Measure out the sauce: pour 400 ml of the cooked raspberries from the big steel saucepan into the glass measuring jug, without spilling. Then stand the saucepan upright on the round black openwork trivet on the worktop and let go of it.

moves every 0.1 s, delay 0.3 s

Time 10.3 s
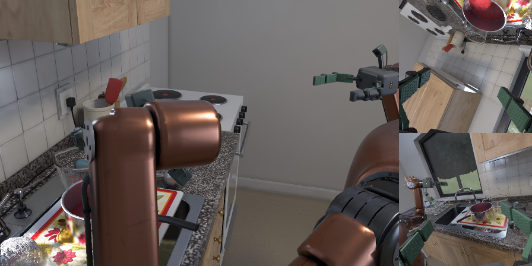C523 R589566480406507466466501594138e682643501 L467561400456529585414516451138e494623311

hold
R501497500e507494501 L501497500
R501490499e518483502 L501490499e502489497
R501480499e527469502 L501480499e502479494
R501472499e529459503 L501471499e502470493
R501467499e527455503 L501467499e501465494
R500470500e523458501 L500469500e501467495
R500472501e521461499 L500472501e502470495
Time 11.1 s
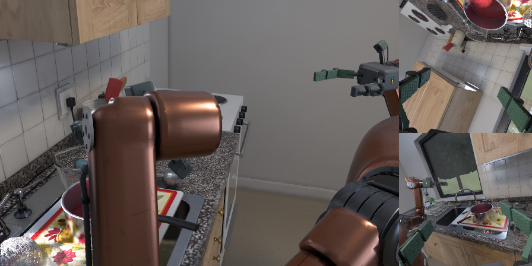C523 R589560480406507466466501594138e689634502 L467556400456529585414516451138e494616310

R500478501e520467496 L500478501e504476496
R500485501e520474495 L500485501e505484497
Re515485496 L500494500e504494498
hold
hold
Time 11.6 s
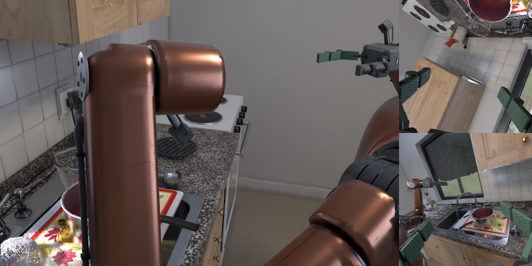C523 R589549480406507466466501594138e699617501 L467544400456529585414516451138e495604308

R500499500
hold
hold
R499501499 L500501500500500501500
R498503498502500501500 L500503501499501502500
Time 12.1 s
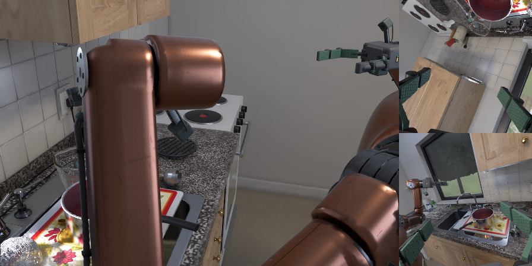C523 R589549480406507466466501594138e701615500 L467544400456529585414516451138e495604307

R495506495504500501500 L500507501499503504500
R491510491506500502494 L501510501498505506494
R486515487508499503500 L502516502497507509500
R482521484510499504492 L502521503496509511491
R479525482512499505500 L502526504495512514500
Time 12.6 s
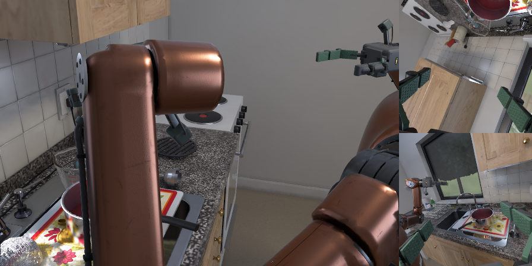C523 R587551479406507467466496594135e700617500 L467546400458528586412510454136e497607308

R477528479514499505496 L502528504495513516496
R476529477515499505500 L502530504494514517500
R475529476516499505495 L502532504494514517496
R475530477516499506500 L502532505494514517500
R474530477516499506496 L503532505494514517496
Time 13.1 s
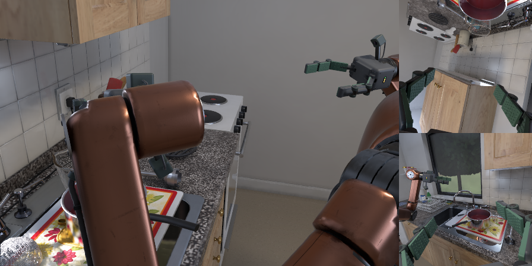C523 R577561471406507466466478591125e694624497 L468557402467526591406489469125e503620311

R474530477515500506500 L503531505494514517500
R475530476515500505496 L503531504494514517496
R475530477515499505500 L502531504494514517500
R475530477516499505495 L502532504494513517495
R474530477516499505500 L502532504494513517500
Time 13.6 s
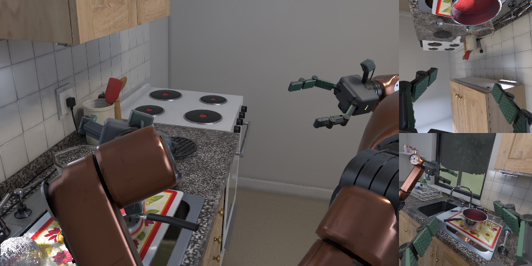C523 R565575461406508468468454583115e688632492 L469571404480526594408462491115e511631315

R474531477516499505496 L503532504494514517495
R475531477515499505500 L503531504494514517500e508510508
R475531477515499506496 L503531504493514518496e506509508
R475530477515499506500 L502531505494514518500
R475530478516499505495 L502532504493514517496
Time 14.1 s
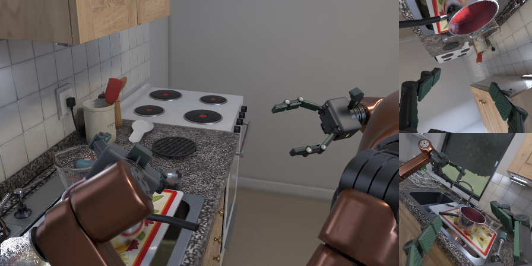C523 R553588452406509468471433568107e681638487 L470585405493530595421439513106e517637317

R475530478516499505500 L502532504494514517500
R474530477516499505496 L502532504494513517496
R474531477515499505500 L503532504494513517500
R475530477515499506496 L503532504493513517496
R475530477515500506500 L502531504493514518500
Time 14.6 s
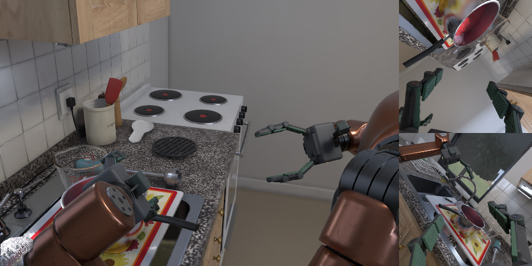C523 R542602442405509469476416549096e675642482 L471599407504536593445423532096e520640319

R475530477516499505496 L502531504494514518496
R475530477516499505500 L502531504494514517500
R475530477516499505496 L503532504494513517496e502502501
R476529478515499505500 L502531504494513516500e501501501
R477526479514499505500 L503529503494512516500e501501501
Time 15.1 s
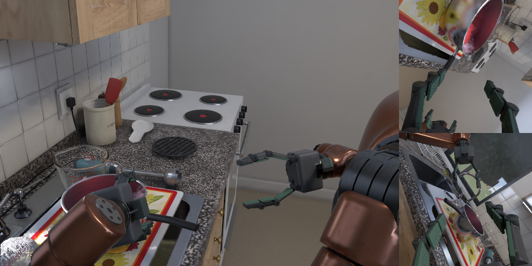C523 R528616431405509470483405525088e668645478 L472615409512547588479415548088e521641319

R480523483512499504500 L502524503495511514500
R484520485510500503500 L501520502496509512500
R489514489507500502500 L501515502497506508500
R492509492505500502497 L501510501497504505497
R496505496 L501506501498502503500
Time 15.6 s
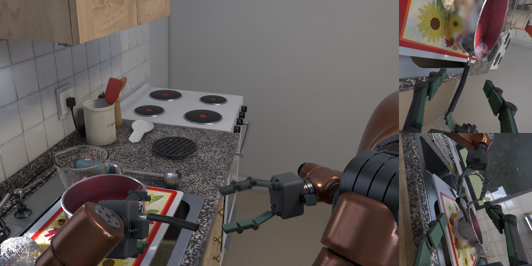C523 R519627423405508471489401506085e660646475 L473626411515555582507417555085e521641319

R498502499
hold
hold
hold
hold
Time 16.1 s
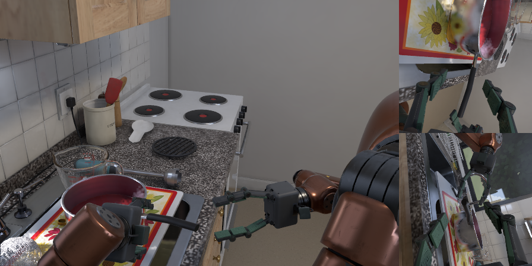C523 R517629422405508471490400503082e658647474 L473628411515558580512418556082e521641319

R498500499499500501500 L501500502502500499500
R494501498497500502497 L501501504504500498500
R488502495493499504500 L501503509508499496500
R482503493489499506493 L501506513511498494497
R476504492486499508500 L502508517514497491500
R473504491485500508490 L502509520517497490493
R472502491486500508500 L502509522518497490500
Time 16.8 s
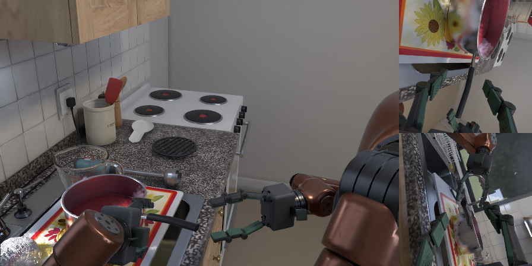C523 R512630420405500470496401511075e655646475 L473630414517549586506413548080e524644321

R473501491488500507485 L502509523518497490490e526522533
R476499492491499506500 L503507524517497491500
R480498493493499504491 L504506525515497491485
R485497495495500502500 L504504524513498493500
R490498496497500501500 L504503522510499494491
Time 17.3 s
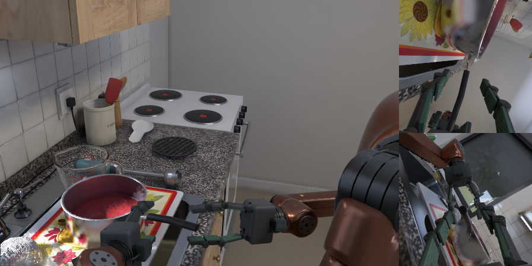C523 R501631417406485470507404528056e642642475 L474633423519525595491404527066e536653333

R495499498 L503501516507499496500
L502501512504499497500
L501501506
hold
hold
